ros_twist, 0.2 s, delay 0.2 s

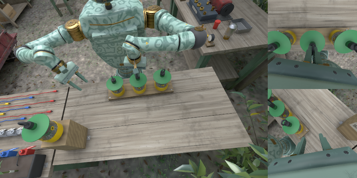R 432 -201 1059, 23 41 -88, 87 -50 0, 46. L 376 101 1010, 0 0 -100, -24 -97 0, 7. Base. Camera 814 117 1581, -51 -7 -86, 8 99 -12

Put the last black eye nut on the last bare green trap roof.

right_twist: {linear: {x: 0.000, y: 0.000, z: 0.000}, angular: {x: 0.00, y: 0.00, z: 0.00}}
right_gripper: {position: 0.046}
left_twist: {linear: {x: 0.003, y: -0.002, z: 0.000}, angular: {x: 0.01, y: 0.00, z: -2.03}}
left_gripper: {position: 0.006}
cmd_vel: {linear: {x: 0.000, y: 0.000}, angular: {z: 0.00}}
